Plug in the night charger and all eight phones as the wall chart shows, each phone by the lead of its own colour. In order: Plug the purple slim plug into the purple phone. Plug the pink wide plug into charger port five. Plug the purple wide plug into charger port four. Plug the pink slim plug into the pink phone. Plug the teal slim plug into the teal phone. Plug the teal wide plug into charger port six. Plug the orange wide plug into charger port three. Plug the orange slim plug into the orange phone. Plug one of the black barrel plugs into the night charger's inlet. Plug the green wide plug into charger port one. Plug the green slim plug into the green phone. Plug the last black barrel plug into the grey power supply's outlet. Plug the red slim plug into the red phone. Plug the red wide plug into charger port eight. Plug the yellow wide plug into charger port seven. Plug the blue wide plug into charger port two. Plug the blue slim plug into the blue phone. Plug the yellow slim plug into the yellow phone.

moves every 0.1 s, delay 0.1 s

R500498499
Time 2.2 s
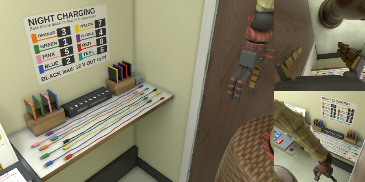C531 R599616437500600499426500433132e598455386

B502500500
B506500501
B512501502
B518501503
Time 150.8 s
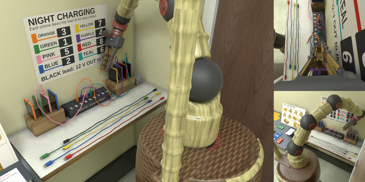C531 R460634533467587464427501569011e513515474

R508492506
R505492504501500499500
R504491503503500498500
R503490503507500494500
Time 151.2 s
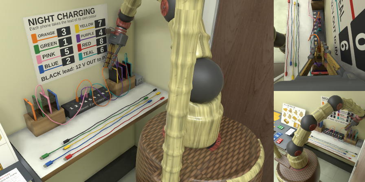C531 R463632536467588465428501569012e515515475

R503489502510501491500
R503491501513501488500
R503494501514500486500
R502497500514499486500
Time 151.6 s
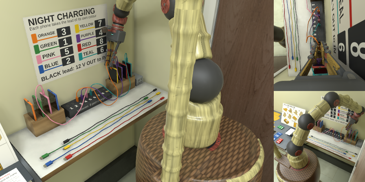C531 R464629537479595478428500570012e514509469

R500498500513500487500
R500498500509500491500
R501498500504500496500
R501498500
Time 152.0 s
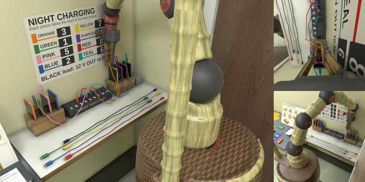C531 R464629537494600493428500569012e509504462

hold
R501498499
hold
R500497498501500500494
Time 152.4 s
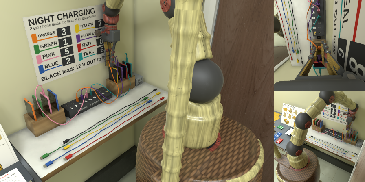C531 R464629538493600493428500569012e509504462

R498489496501500500494
R496479494500500500494
R496465494
R497455495
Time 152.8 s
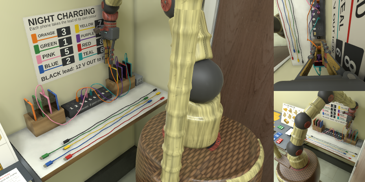C531 R463624536493600493428500569011e509502460

R492450490
R484455481
R473471469499500500500
R465486461499500501500
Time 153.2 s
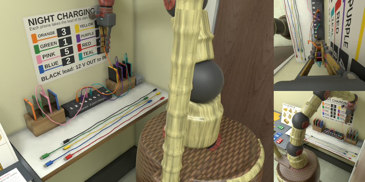C531 R459606532493600494428499569011e511495453

R461498457
R460498457499500502500
R461498457
R462498458498500502500
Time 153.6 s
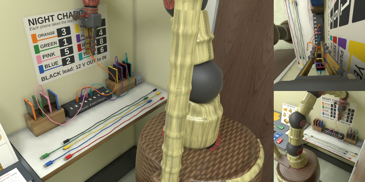C531 R443605515492599493428499569011e506491444

R462499457
R462499458498500502500
R462498458
R462498458499500502500
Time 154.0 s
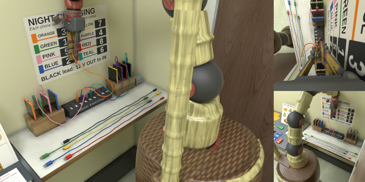C531 R427605498491599491428500570011e501490437

R462498458499500502500
R463498458
R463498459499500502500
R463498459499500502500
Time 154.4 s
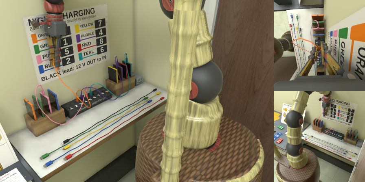C531 R411605480490599491428499570011e495490430

R462498459498500502500
R462499459
R464504461499500502500
R468512464499500502500
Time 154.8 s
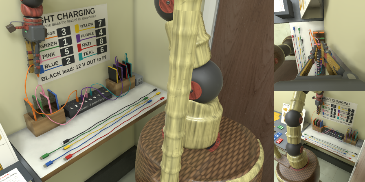C531 R395605464489599489428499570011e488492425

R479525475
R490536487
R498536497
R501528501
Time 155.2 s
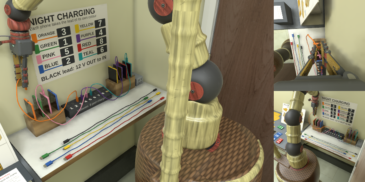C531 R387617454488599489428499569011e480497422

R503514501
hold
hold
hold
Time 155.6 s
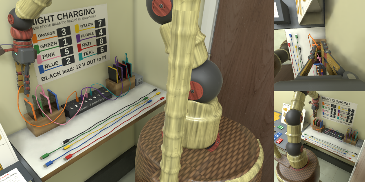C531 R387622455487598489428498570011e478499423

hold
hold
hold
R503498501
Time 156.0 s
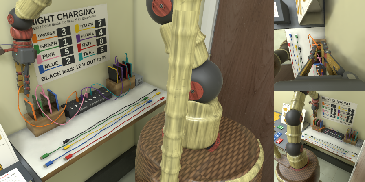C531 R387622455487599489428499570011e478499423

hold
R503498501
hold
hold
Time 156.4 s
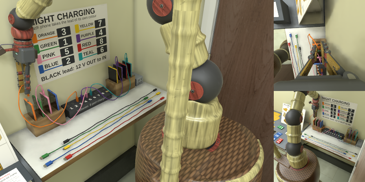C531 R387622455487599489428499570011e478499424

hold
R499501498502500498500
R497504495505499496500
R496506493507499494500
R496505494507500494500
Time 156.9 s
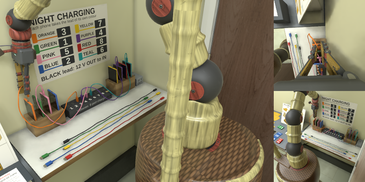C531 R387624454490599491428499569011e476500423

R499505497505500496500
R501506499
R502505501
R502505500
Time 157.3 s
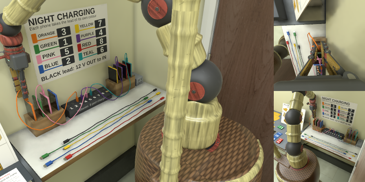C531 R385627453496600499427498569011e473503420

R502507500
R502509500
Re490505505
R502507500
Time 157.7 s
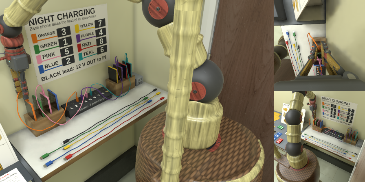C531 R385628453496600499427498569011e472503420

hold
R502505500
hold
R502506500
R502507500
R502506500500500500514
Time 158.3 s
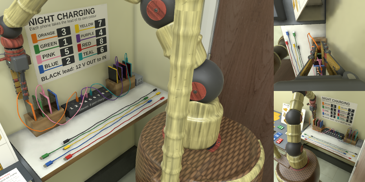C531 R385628453496600498427498569011e471503421

R502502500500500500506
R502501500500500500510
R502500500
hold
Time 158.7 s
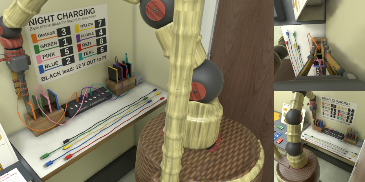C531 R385629453496600498427498569016e471504421

hold
R503489499
R501476500
R502461500
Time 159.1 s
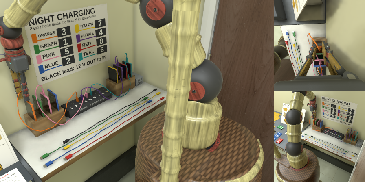C531 R385628453496600498427498569021e472503420

R505450498
R517455493500500500497
R533470486500500499500
R547488480500500498507
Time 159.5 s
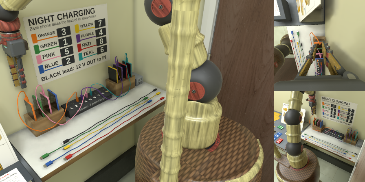C531 R387611452495600499427497569021e479495417

R552496478
R552502478500500498500
R552506479500500497500
R549515483
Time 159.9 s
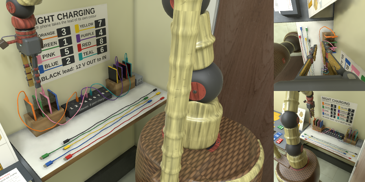C531 R407609443496600499427498569018e494485411

R545525488
R537536495500499498500
R528544502
R520550507500498499500
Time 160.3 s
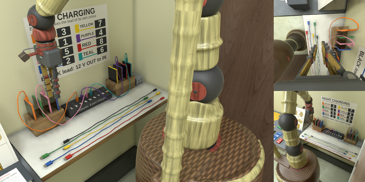C531 R425619438499600500427499568018e501482409

R514552509
R511550508
R509547507500499500500
R507543505
